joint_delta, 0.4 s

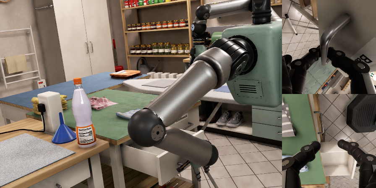R joints 135 47 -121 115 -75 30 -25, 480 -236 1045, 1 10 -99, -100 1 -1, 30, tips 0 -24 145, 23 103 129, 0 23 147, -23 102 129. L joints 34 70 -122 135 47 -16 -127, 301 135 761, 63 -57 -53, 65 1 76, 0, tips 0 2 142, 23 -85 142, 0 -8 147, -23 -77 145. Torso joints 683. Base. Camera -382 1098 1347, 68 -70 -24, -73 -67 -10

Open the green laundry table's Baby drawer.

R500501500501500500500501t500499500i500499500m500501500r500500500 L486505493503509521484500t500482489i500500500m500537474r500499499 B500500500
